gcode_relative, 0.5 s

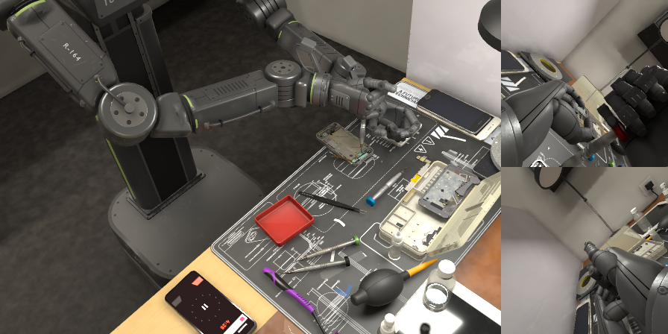R 563 207 160, 40 91 -4, 92 -40 -1, 0, tips 46 84 65, 19 39 47, 4 38 45, -11 35 39, -24 37 53. L 603 160 85, 58 -82 0, -82 -58 0, 12, tips 14 -22 91, 15 -57 92, 5 -37 62, -9 -33 56, -18 -33 50. Base. Camera 937 -415 763, -53 39 -75, 69 72 -11

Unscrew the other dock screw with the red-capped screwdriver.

T1 G91 G1 X1.6 Y0.1 Z0.0
T2 G91 G1 X0.0 Y0.0 Z0.0 A0.0 B0.0 C0.0 S12.7
